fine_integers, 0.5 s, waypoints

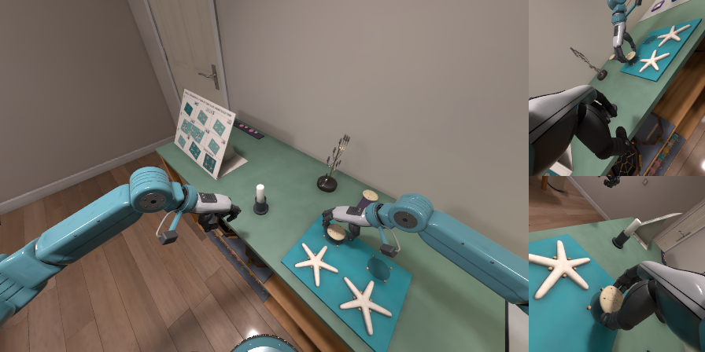R 438 -234 49, 1 -1 -100, 66 75 0, 52, tips 15 15 124, 21 81 125, 4 82 125. L 422 118 121, 0 0 -100, -50 86 0, 13, tips 18 -27 107, 18 -67 107, 7 -43 74. Base. Head 0 44. Camera 156 0 570, 72 0 -70, 0 -100 0
43819,-23447,4892,11046,29285,-85,5165,1533,1516,12419,2148,8127,12503,394,8234,12496,42204,11835,12148,-8178,30329,-45,1284,1758,-2732,10659,1762,-6686,10743,653,-4346,7397,0,0,0,-16,7690

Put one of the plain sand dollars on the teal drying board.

43750,-23344,3850,11044,29416,0,3669,1594,2244,12345,2116,7599,12444,402,8061,12437,42213,11825,12150,-8176,30327,-44,1293,1761,-2723,10663,1759,-6697,10749,654,-4346,7408,1,9,0,-44,7696
